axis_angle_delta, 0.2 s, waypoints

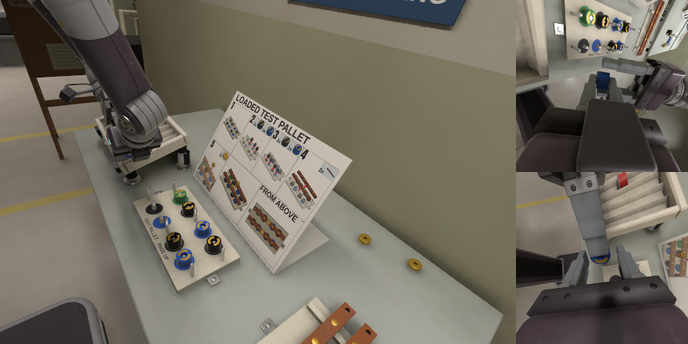R 445 -81 164, -1 68 -73, 100 1 -1, 52. L 444 -58 176, 0 -73 -69, 1 -69 73, 23. Base. Camera 343 -669 514, 54 62 -57, 80 -59 11

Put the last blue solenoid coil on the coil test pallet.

right position: 0.0 0.1 0.1; gripper: 0.1
left position: 0.0 0.0 0.0; gripper: 0.0
base: 0.0 0.0 0.0
